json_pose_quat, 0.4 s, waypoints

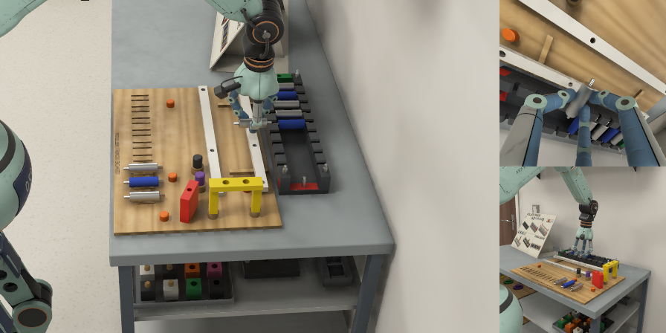R 564 80 941, -1 11 -99, -1 99 11, 19, tips 0 -21 147, 13 10 144, -12 10 144. Base. Camera 340 -1303 1951, 13 77 -63, 99 -11 6
{"arm": {"position": [0.564, 0.080, 0.941], "rotation": [0.005, 0.006, -0.999, -0.054], "gripper": 0.019, "thumb": [0.000, -0.021, 0.147], "index": [0.013, 0.010, 0.144], "middle": [-0.012, 0.010, 0.144]}, "base": [0.000, 0.000, 0.000]}

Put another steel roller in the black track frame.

{"arm": {"position": [0.647, 0.089, 0.935], "rotation": [0.003, 0.003, -0.997, -0.075], "gripper": 0.004, "thumb": [0.000, -0.012, 0.142], "index": [0.009, 0.005, 0.141], "middle": [-0.009, 0.005, 0.142]}}
